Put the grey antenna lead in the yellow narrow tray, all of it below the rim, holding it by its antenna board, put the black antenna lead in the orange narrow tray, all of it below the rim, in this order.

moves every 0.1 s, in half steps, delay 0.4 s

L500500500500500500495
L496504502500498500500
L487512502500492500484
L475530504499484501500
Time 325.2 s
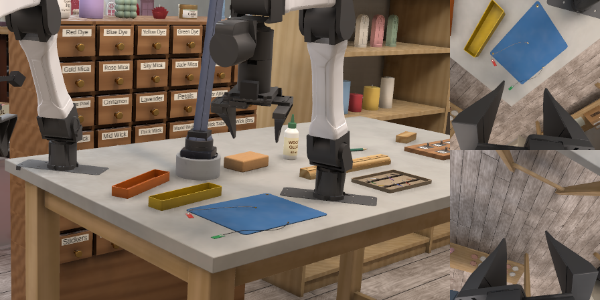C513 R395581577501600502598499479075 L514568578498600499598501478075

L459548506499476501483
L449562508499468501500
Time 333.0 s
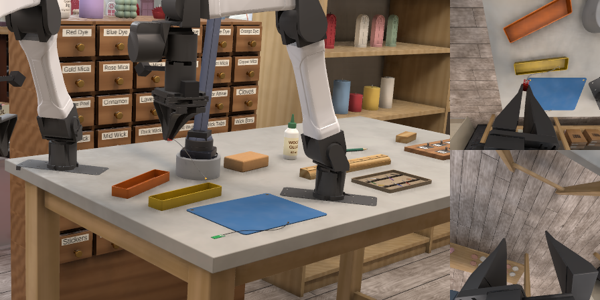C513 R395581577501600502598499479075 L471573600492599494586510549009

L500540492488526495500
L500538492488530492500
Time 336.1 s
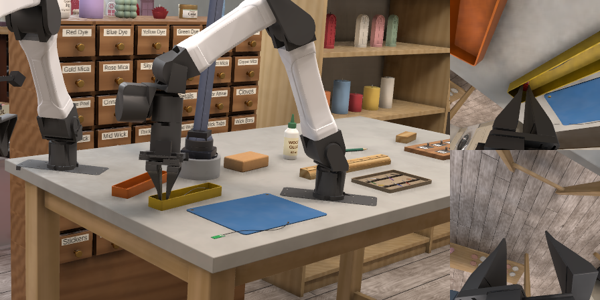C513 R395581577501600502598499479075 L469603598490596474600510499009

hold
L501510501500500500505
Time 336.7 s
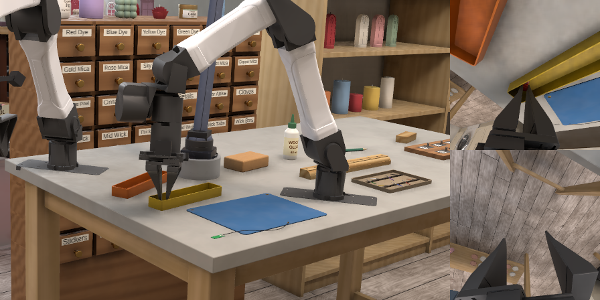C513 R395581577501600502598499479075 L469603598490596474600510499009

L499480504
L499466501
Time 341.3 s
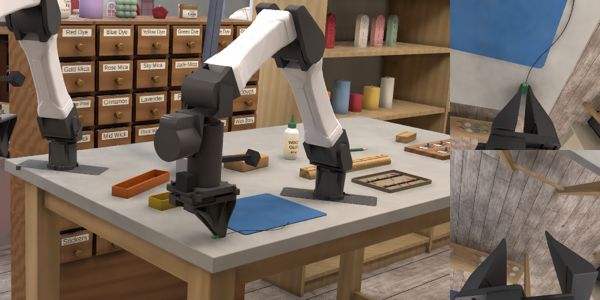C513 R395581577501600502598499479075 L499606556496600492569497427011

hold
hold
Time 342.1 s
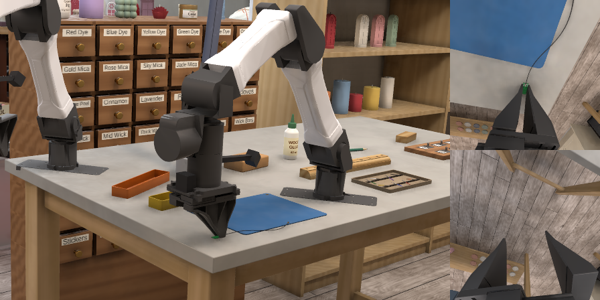C513 R395581577501600502598499479075 L499606556496600491568496427009

L490392520
L490394529497498503500
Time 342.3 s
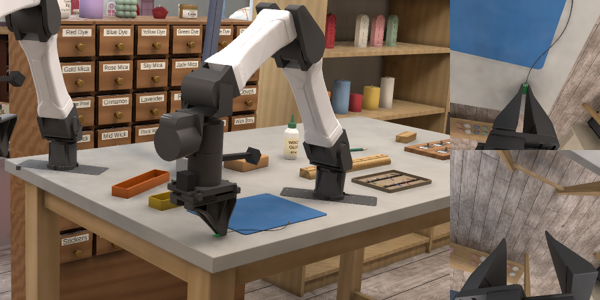C513 R395581577501600502598499479075 L499604557497600493568497427009

L478408542500492503500
L463428553502486504500
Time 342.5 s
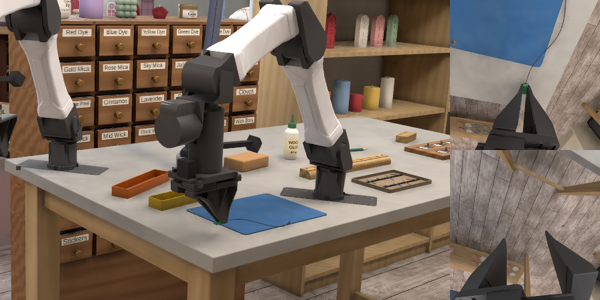C513 R395581577501600502598499479075 L499597558496600493568497427009

L447450568503480503500
L436468580503476503500
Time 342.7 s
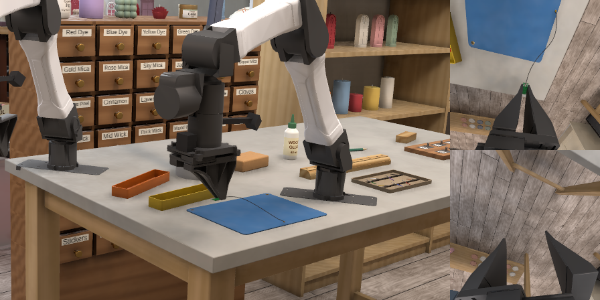C513 R395581577501600502598499479075 L498587560495600492568497427009

L427480585503474505500
L421490582503472505500
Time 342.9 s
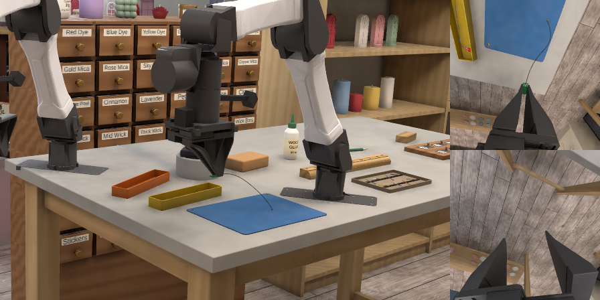C513 R395581577501600502598499479075 L495579565495600492571498429009

L422498578503472503500
L421502579504474504500
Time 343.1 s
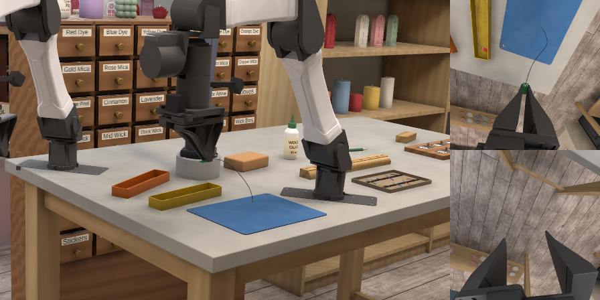C513 R395581577501600502598499479075 L490575572494600493576500434009

L424502579504474504500
L428500580504474504500
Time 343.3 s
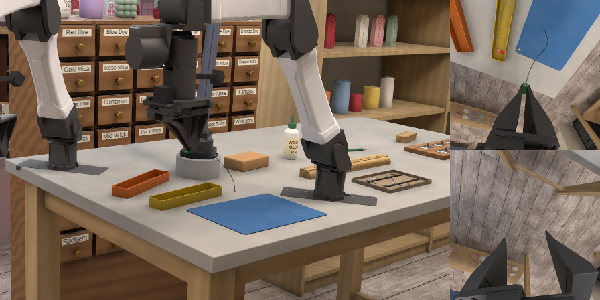C513 R395581577501600502598499479075 L482573580492599493581502442009

L430500575503476505500
L434502567503478505500
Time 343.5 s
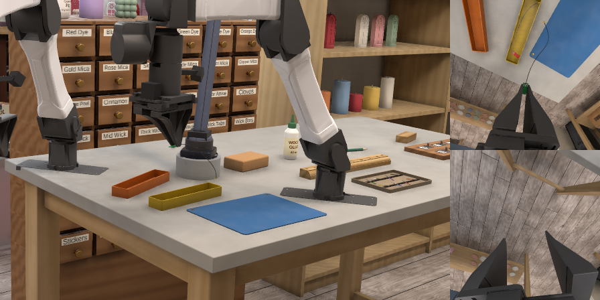C513 R395581577501600502598499479075 L474573588491599494586504450009

L444502557503480505500
L456502546503484505500
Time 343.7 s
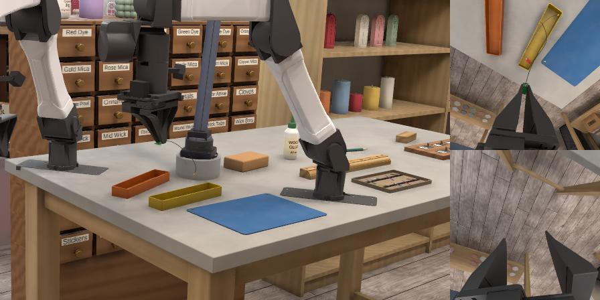C513 R395581577501600502598499479075 L466573595490599494591507458009

L473500533503490503500
L484502518
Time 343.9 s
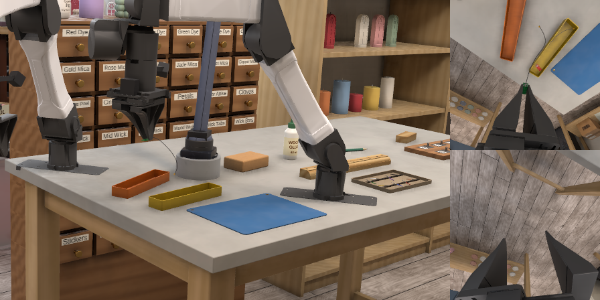C513 R395581577501600502598499479075 L459573603488599494593509466009

L489502509500498500500
hold
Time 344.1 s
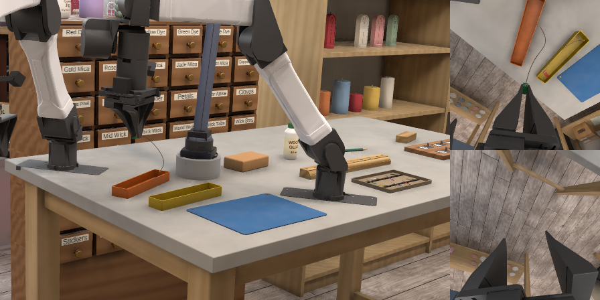C513 R395581577501600502598499479075 L454573608486599495595512472009

hold
hold
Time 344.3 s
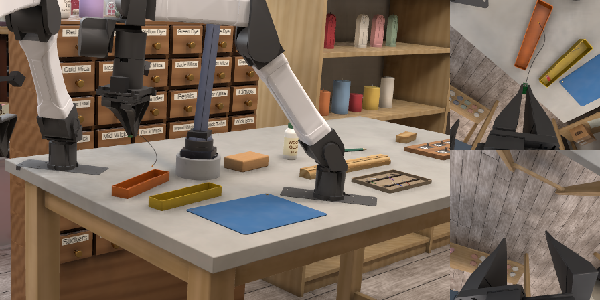C513 R395581577501600502598499479075 L452572611485599495596513475009

hold
hold
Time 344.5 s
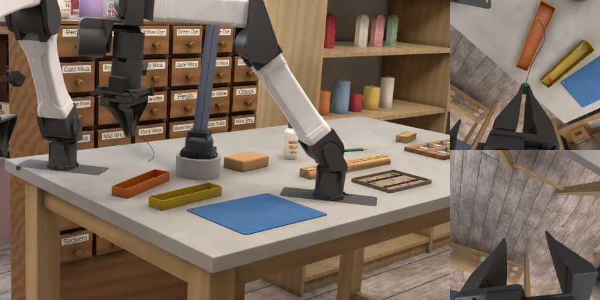C513 R395581577501600502598499479075 L451573611485599495596513475009

hold
hold
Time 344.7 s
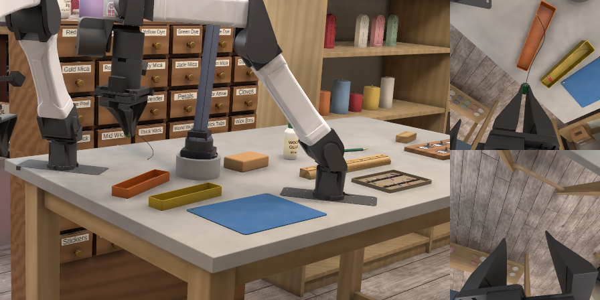C513 R395581577501600502598499479075 L451572611485599495596513475009

hold
hold
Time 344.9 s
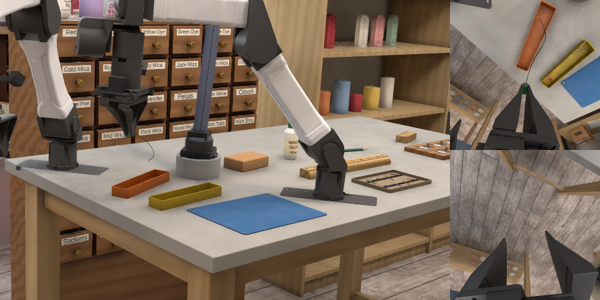C513 R395581577501600502598499479075 L451572611485599495596514475009

hold
hold
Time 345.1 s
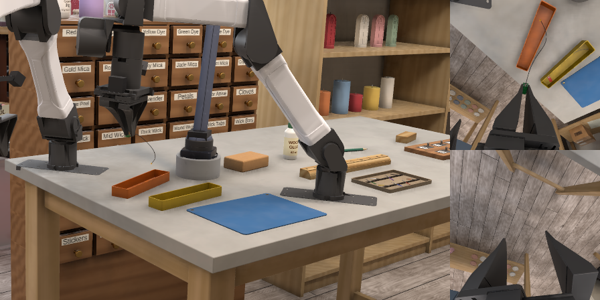C513 R395581577501600502598499479075 L451572611485599495596514475009

hold
hold
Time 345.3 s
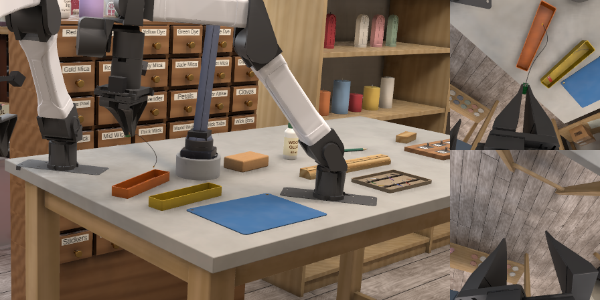C513 R395581577501600502598499479075 L451572611485599495596514475009

hold
hold
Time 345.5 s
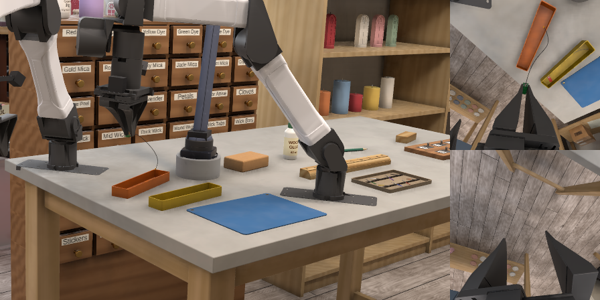C513 R395581577501600502598499479075 L451572611485599495596514475009

L497506506
L495512509
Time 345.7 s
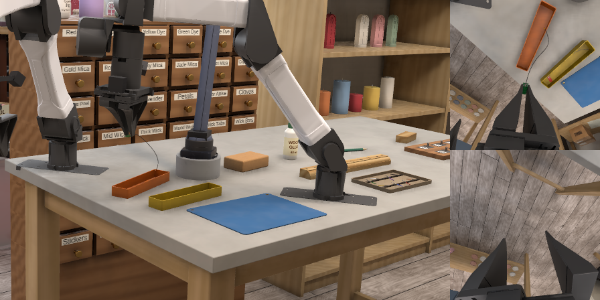C513 R395581577501600502598499479075 L451572611485599495596514475009

L491526510501500496500
L491540508501498493500
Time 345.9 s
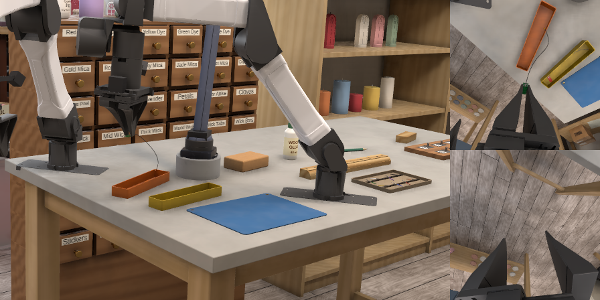C513 R395581577501600502598499479075 L451572611485599495596514475009

L490556502500496492500
L493564499501492493500
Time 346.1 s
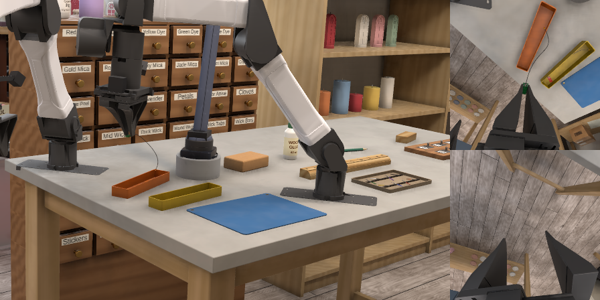C513 R395581577501600502598499479075 L450573612485599495596514475009

L493566496503484494500
L494564497503480497500
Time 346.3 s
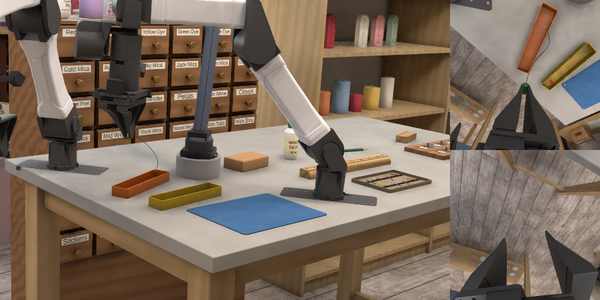C513 R395581577501600502598499479075 L449575613486599495596512475009

L493560496501478499500
L496554496501480499500
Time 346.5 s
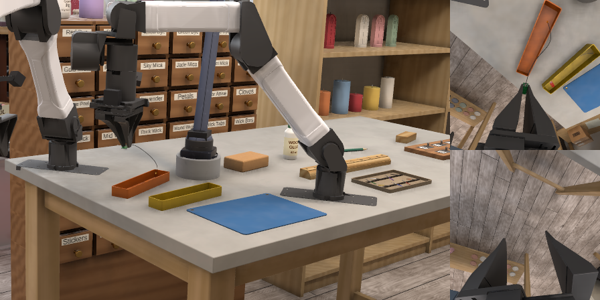C513 R395581577501600502598499479075 L449580613489599495597510477009

L497538500501484501500
L502528504
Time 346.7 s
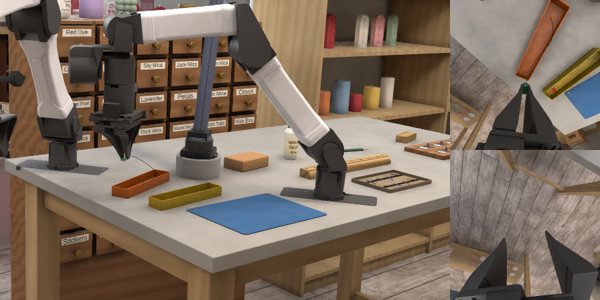C513 R395581577501600502598499479075 L448586612490599496598509483009

L509516508
L509504511
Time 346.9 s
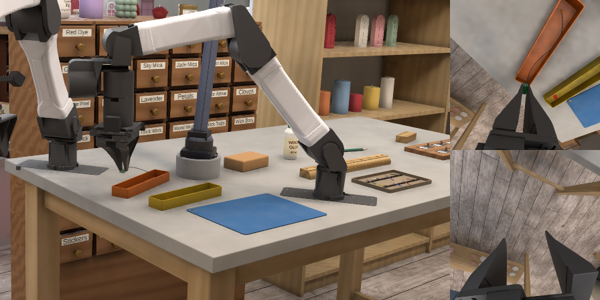C513 R395581577501600502598499479075 L448591612491599496599509488009

L505496512
L501496511
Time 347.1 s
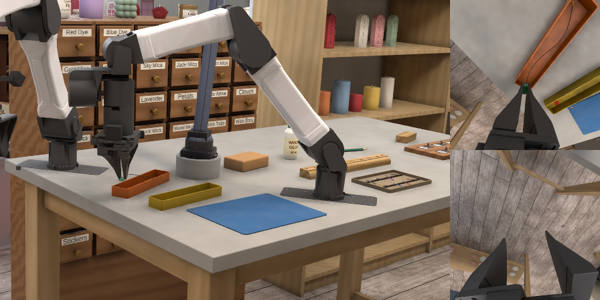C513 R395581577501600502598499479075 L447596613491600496599509494009

L500496508
hold
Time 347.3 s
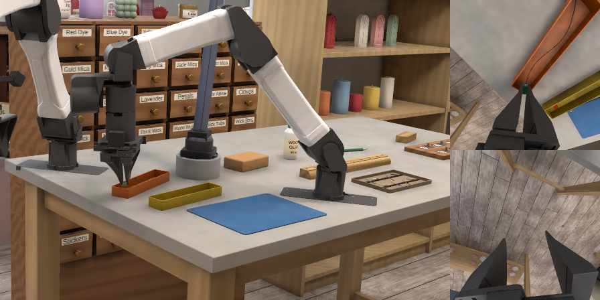C513 R395581577501600502598499479075 L448598614492600496600508495009

hold
hold
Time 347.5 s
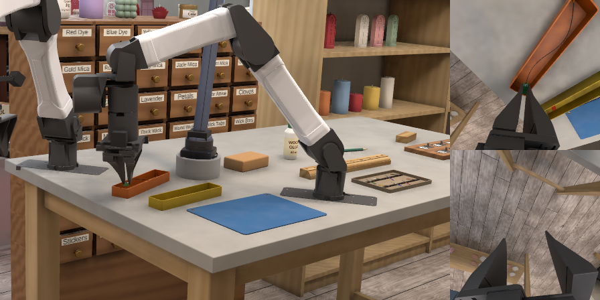C513 R395581577501600502598499479075 L449598615491600496600508495009

hold
L495502506499498504500
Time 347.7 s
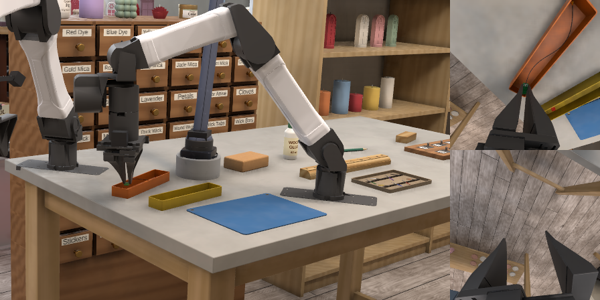C513 R395581577501600502598499479075 L449598616491600496600508495009

L493510510
L495520509499498504500
L497522503
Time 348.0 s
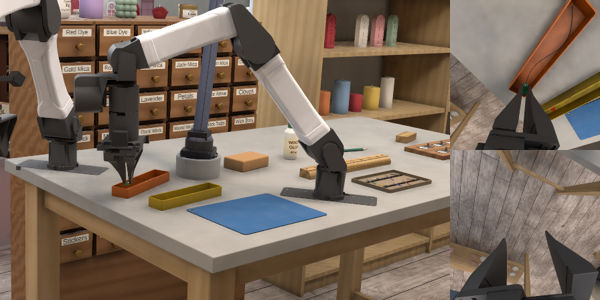C513 R395581577501600502598499479075 L449598616492600496600508495009

L499524501
L497520500
